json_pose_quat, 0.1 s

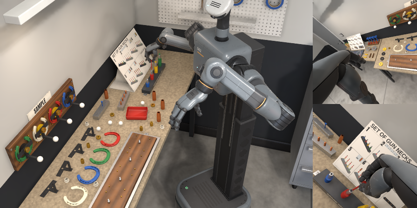R 145 -625 1048, 2 -1 -100, 81 -58 3, 3, tips 16 35 124, 24 54 125, 6 55 124, -14 43 56. L 472 381 1431, 0 0 -100, -100 0 0, 96, tips 17 13 122, 29 -106 123, 6 -107 125, -18 -107 121. Base. Camera 1005 1250 2318, -33 -71 -63, -89 45 -3
{"right": {"position": [0.145, -0.625, 1.048], "rotation": [0.011, 0.889, 0.458, 0.008], "gripper": 0.003, "thumb": [0.016, 0.035, 0.124], "index": [0.024, 0.054, 0.125], "middle": [0.006, 0.055, 0.124], "ring": [-0.014, 0.043, 0.056]}, "left": {"position": [0.472, 0.381, 1.431], "rotation": [0.000, 0.707, -0.707, 0.000], "gripper": 0.096, "thumb": [0.017, 0.013, 0.122], "index": [0.029, -0.106, 0.123], "middle": [0.006, -0.107, 0.125], "ring": [-0.018, -0.107, 0.121]}, "base": [0.000, 0.000, 0.000]}

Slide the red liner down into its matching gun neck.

{"right": {"position": [0.145, -0.624, 1.044], "rotation": [0.012, 0.889, 0.458, 0.013], "gripper": 0.000, "thumb": [0.018, 0.045, 0.121], "index": [0.024, 0.048, 0.123], "middle": [0.006, 0.051, 0.122], "ring": [-0.013, 0.042, 0.056]}}
